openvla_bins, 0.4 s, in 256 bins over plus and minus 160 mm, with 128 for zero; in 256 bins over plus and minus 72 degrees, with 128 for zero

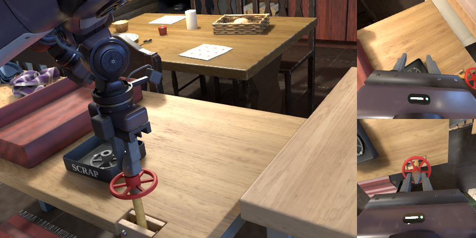R -91 84 753, 13 89 44, 71 22 -66, 26. L -142 -74 963, 70 51 50, 34 38 -86, 52. Base. Camera 1332, -13 -89 -44

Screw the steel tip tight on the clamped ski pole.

128 128 128 128 130 129 88 128 128 128 128 128 128 121 128 128 128
